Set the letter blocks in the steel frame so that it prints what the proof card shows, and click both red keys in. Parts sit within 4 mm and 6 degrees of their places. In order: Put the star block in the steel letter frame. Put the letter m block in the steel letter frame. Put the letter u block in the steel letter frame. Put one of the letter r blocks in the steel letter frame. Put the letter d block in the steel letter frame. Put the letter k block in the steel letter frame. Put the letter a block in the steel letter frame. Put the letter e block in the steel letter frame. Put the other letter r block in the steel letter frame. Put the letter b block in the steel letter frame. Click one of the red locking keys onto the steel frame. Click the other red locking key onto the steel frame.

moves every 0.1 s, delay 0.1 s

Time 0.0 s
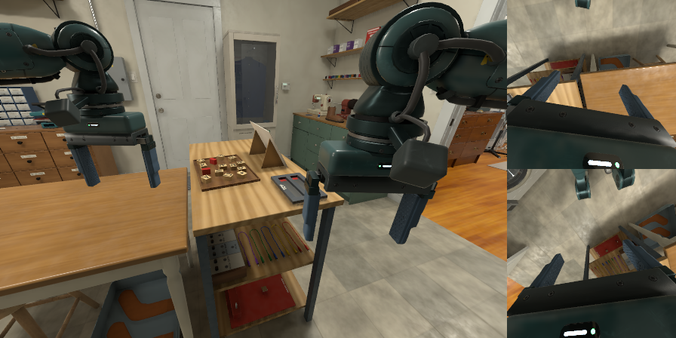C524 R532550300499600500400499506110e601508274 L436545330500600501400500506110e390503272 E502524

hold
R500498500 L500498500
R500493500e500493500 L500493500e500493500
R500486500e500485500 L500486500e500485500
R500479500e500479500 L500479500e500479500
R500475500e500477500 L500474500e501477500
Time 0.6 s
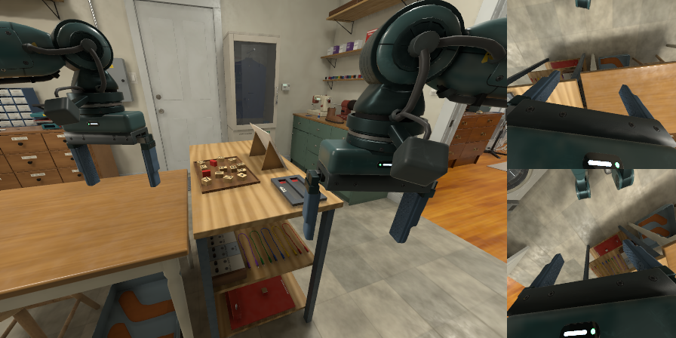C524 R532550300499600500400499506110e601509274 L436545330500600501400500506110e390504272 E502524

R500473500e499476500 L500473500e501477500
R500476500e500477500 L500476500e500477500
R500477500e500477500 L500477500e500477500
R500478500e500478500 L500478500e500478500
R500478500e500479500 L500479500e500479500
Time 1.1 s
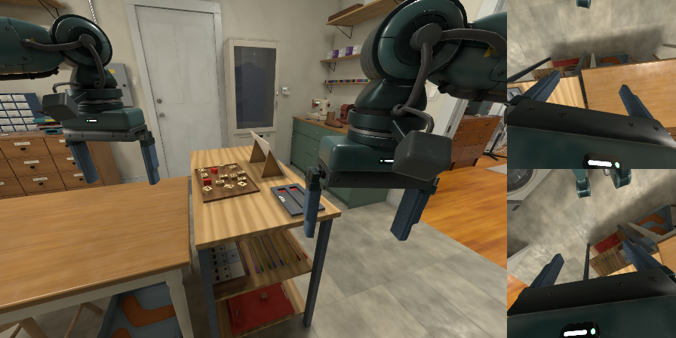C524 R532549300499600500400499506110e601509274 L436543330500600501400500506110e390504272 E502524

R500479500e500479500 L500480500e500479500
R500479500e500479500 L500479500e500479500
R500480500e500479500 L500480500e500479500
R500479500e500479500 L500479500e500479500
R500480500e500479500 L500480500e500479500
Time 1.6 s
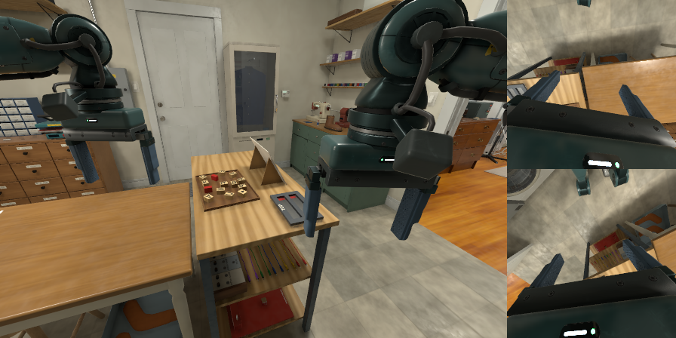C524 R532548300499600500400499506110e601509274 L436543330500600501400500506110e390504272 E502524

R500483500e501480501 L500483500e499480500
R500490500e501486501 L500490500e498485500
hold
hold
hold
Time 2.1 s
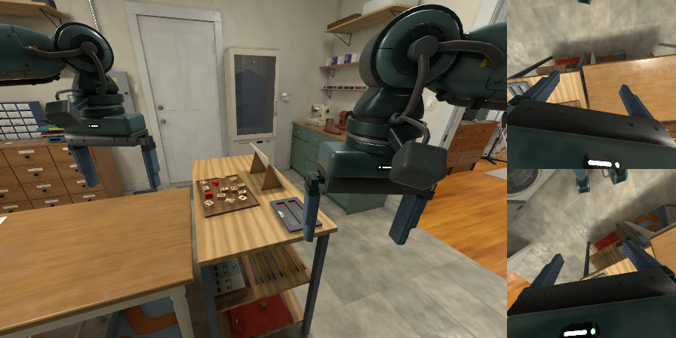C524 R532551300499600500400499506110e601508275 L436545330500600501400500506110e389503272 E502524

hold
hold
B501498501
B503493504
B506487507
B506486507
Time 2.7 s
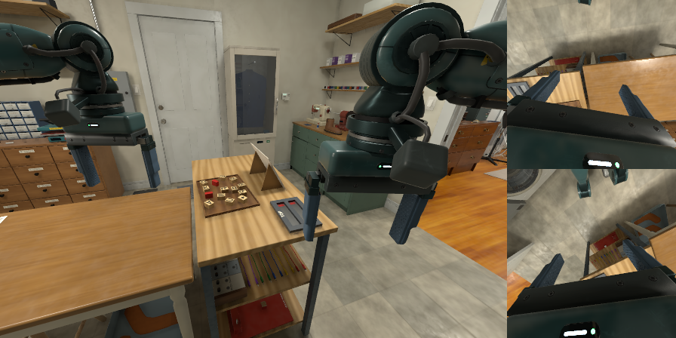C524 R532550300499600500400499506110e602508275 L436545330500600501400500506110e390503272 E502524

B504491504
hold
B500500501
B500499501
B501497502
